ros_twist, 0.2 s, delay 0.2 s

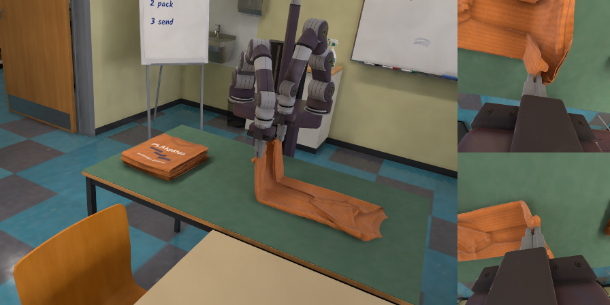R 525 -30 191, -1 0 -100, -27 -96 0, 5. L 318 39 194, 1 0 -100, -28 -96 0, 4. Base. Camera 1951 79 820, -90 -15 -41, -20 97 10

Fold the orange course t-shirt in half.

right_twist: {linear: {x: 0.000, y: 0.000, z: 0.000}, angular: {x: 0.00, y: 0.00, z: 0.00}}
right_gripper: {position: 0.000}
left_twist: {linear: {x: 0.000, y: 0.000, z: 0.000}, angular: {x: 0.00, y: 0.00, z: 0.00}}
left_gripper: {position: 0.006}
cmd_vel: {linear: {x: 0.075, y: 0.257}, angular: {z: 0.00}}
